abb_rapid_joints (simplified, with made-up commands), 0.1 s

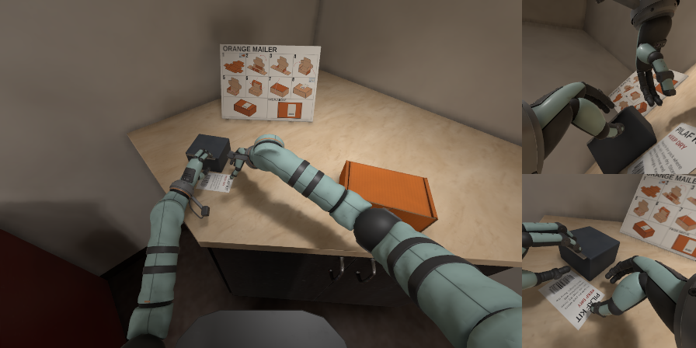R joints 55 12 -42 77 52 -70 84, 556 93 52, -7 54 -84, 100 6 -5, 50, tips 12 8 105, 17 70 105, 3 70 105. L joints 9 -3 5 102 66 -25 -53, 561 169 77, 83 -24 -50, -48 14 -86, 30, tips 12 -18 104, 17 -60 105, 3 -61 105. Torso joints 314. Base. Head 0 45. Camera 104 1 532, 67 0 -74, 0 -100 0
T_ROB_R: MoveAbsJ [54.7,11.5,-42.5,76.6,51.7,-70.0,84.4], v10, fine, tool0;
T_ROB_R: g_MoveTo 49.6;
T_ROB_R: Set_thumb [12.5,8.1,104.6];
T_ROB_R: Set_index [17.5,70.2,105.3];
T_ROB_R: Set_middle [3.3,70.4,105.3];
T_ROB_L: MoveAbsJ [9.4,-3.4,5.1,101.9,65.9,-24.7,-53.2], v10, fine, tool0;
T_ROB_L: g_MoveTo 30.2;
T_ROB_L: Set_thumb [12.3,-17.7,104.1];
T_ROB_L: Set_index [17.5,-60.4,105.1];
T_ROB_L: Set_middle [3.4,-60.5,105.1];
Set_torso [314.3];
Set_base [0.0,0.0,0.0];
Set_head [0.1,44.7];

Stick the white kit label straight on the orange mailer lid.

T_ROB_R: MoveAbsJ [55.7,9.7,-45.3,71.7,49.5,-64.7,83.9], v200, fine, tool0;
T_ROB_R: Set_thumb [12.6,7.9,104.6];
T_ROB_R: Set_index [17.4,70.3,105.3];
T_ROB_R: Set_middle [3.3,70.1,105.3];
T_ROB_L: MoveAbsJ [9.3,-3.3,4.9,101.9,66.0,-24.5,-53.4], v10, fine, tool0;
T_ROB_L: Set_thumb [12.5,-17.6,104.1];
T_ROB_L: Set_index [18.2,-60.3,104.9];
T_ROB_L: Set_middle [3.4,-60.4,105.1];
Set_base [-0.1,-0.1,0.0];
